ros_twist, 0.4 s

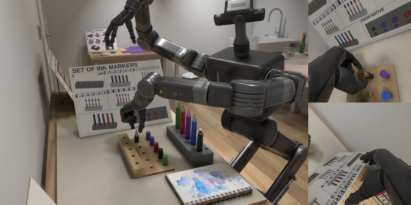R 449 -339 372, 0 0 -100, 100 0 0, 96, tips 15 -12 123, 21 106 124, 4 106 125, -13 107 122, -28 104 102. L 541 -102 82, 0 1 -100, -14 99 1, 14, tips 15 -26 124, 16 -68 125, 7 -43 74, -10 -41 66, -22 -39 59. Base. Camera 1026 709 536, -54 -77 -35, -81 58 -2

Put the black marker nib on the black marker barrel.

right_twist: {linear: {x: 0.000, y: 0.000, z: 0.000}, angular: {x: 0.00, y: 0.00, z: 0.00}}
right_gripper: {position: 0.096}
right_thumb: {thumb_x: 0.000, thumb_y: 0.000, thumb_z: 0.000}
right_index: {index_x: 0.000, index_y: 0.000, index_z: 0.000}
right_middle: {middle_x: 0.000, middle_y: 0.000, middle_z: 0.000}
right_ring: {ring_x: 0.000, ring_y: 0.000, ring_z: 0.000}
right_little: {little_x: 0.000, little_y: 0.000, little_z: 0.000}
left_twist: {linear: {x: 0.001, y: 0.000, z: -0.024}, angular: {x: 0.00, y: 0.02, z: 0.03}}
left_gripper: {position: 0.014}
left_thumb: {thumb_x: 0.000, thumb_y: 0.000, thumb_z: 0.000}
left_index: {index_x: 0.000, index_y: 0.000, index_z: 0.000}
left_middle: {middle_x: 0.000, middle_y: 0.000, middle_z: 0.000}
left_ring: {ring_x: 0.000, ring_y: 0.000, ring_z: 0.000}
left_little: {little_x: 0.000, little_y: 0.000, little_z: 0.000}
cmd_vel: {linear: {x: 0.000, y: 0.000}, angular: {z: 0.000}}
